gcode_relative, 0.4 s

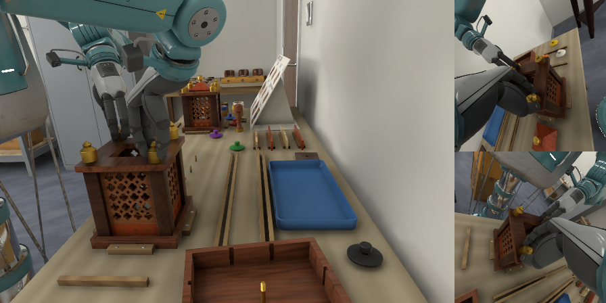R 430 -52 998, 0 -1 -100, -75 66 -1, 17, tips 14 31 124, 25 62 125, 6 63 125. L 316 61 996, 0 1 -100, -64 77 1, 17, tips 15 -31 124, 23 -63 125, 6 -63 125. Base. Camera 590 -494 1153, -9 94 -34, 100 8 -5

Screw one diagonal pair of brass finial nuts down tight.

T1 G91 G1 X-0.5 Y-1.5 Z-0.2 A0.2 B-0.2 C-44.6 S1.8
T1 M100 (index) -0.2 -1.7 -0.1
T1 M100 (middle) 0.0 -1.0 0.2
T2 G91 G1 X0.0 Y0.0 Z0.0 A0.0 B0.0 C0.0 S1.7
